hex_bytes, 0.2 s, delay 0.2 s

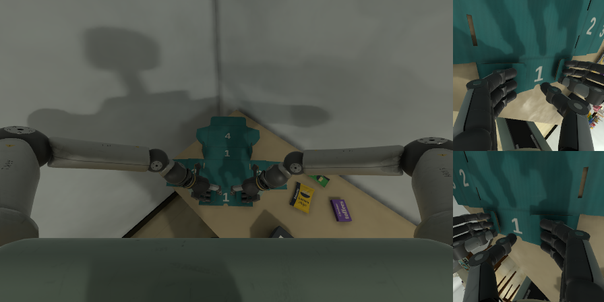R 53 732 247, -50 87 1, 87 50 -3, 40, tips 0 -30 144, 23 28 147, 0 28 146, -23 28 146. L -57 730 249, 51 86 -2, 86 -51 -2, 40, tips 0 30 145, 23 -28 146, 0 -27 146, -23 -28 147. Base. Head 0 57. Camera 774, 0 84 54, 100 0 0

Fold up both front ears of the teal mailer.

7F67DA78B800800800AF5800800800800800800800800800800800800801820786800800800AF18008008008008008008007F3801800800800800800800800800
